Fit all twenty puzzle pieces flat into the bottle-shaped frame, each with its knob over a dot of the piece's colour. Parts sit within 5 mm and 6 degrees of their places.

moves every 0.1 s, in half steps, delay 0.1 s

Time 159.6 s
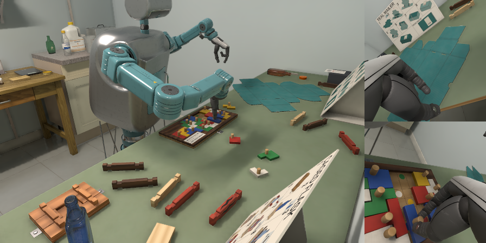C525 R536618522500600499502501600002t515534624i516557626m507544568e490571446 L557581636500600500405500531012t515473625i515434626m506456574e483565685

R501510498
R500510496
R500508496
hold
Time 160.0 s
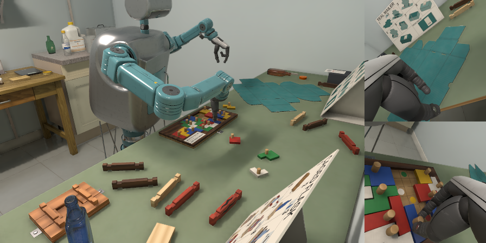C525 R536620521499600498501502600002t515534624i516557626m507544568e491571447 L557581636500600500405500531012t515473625i515434626m506456574e483565685

hold
hold
R500500500t500502499i500498499
Rt499500500i500499500
Rt500499500i500501500
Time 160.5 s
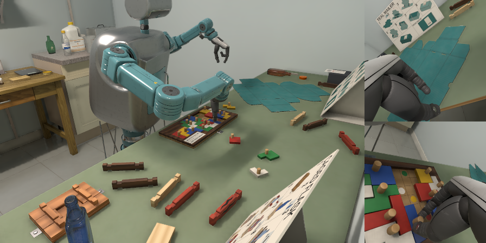C525 R536620521499600498501502600002t515534624i516557626m507544568e491571447 L557581636500600500405500531012t515473625i515434626m506456574e483565685

Rt500498500i500502500
Rt501497500i500502500
Rt500497500i499503500
Rt500495500i499507500m500500502
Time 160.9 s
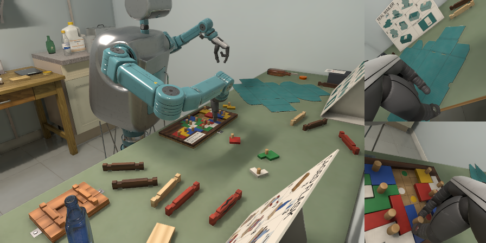C525 R536620521499600498501502600006t515531624i516559626m507544568e491571447 L557581636500600500405500531012t515473625i515434626m506456574e483565685

Rt500497500
Rm500501503
Rm500500502
Rm500500502
Rm500500502
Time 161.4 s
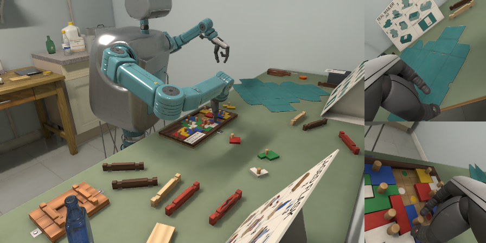C525 R536620521499600498501502600012t515528624i515566626m507544571e491571447 L557581636500600500405500531012t515473625i515434626m506456574e483565685

R500488500m500500502
R500466500
R505456487m499500502
R514468462
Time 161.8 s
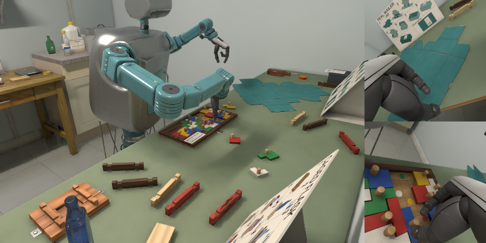C525 R537616521499600498501502600013t515528624i515566626m507544573e491570446 L557581636500600500405500531012t515473625i515434626m506456574e483565685

R524482440
R530490425
R533496420503500499500
R534502418e487492486
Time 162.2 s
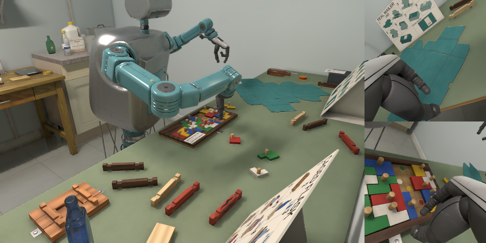C525 R542612508499600498501502600013t515527624i515566626m506544574e489567443 L557581636500600500405500531012t515473625i515434626m506456574e483565685

R532506417
R533510420500500500500
R527516430
R520520447
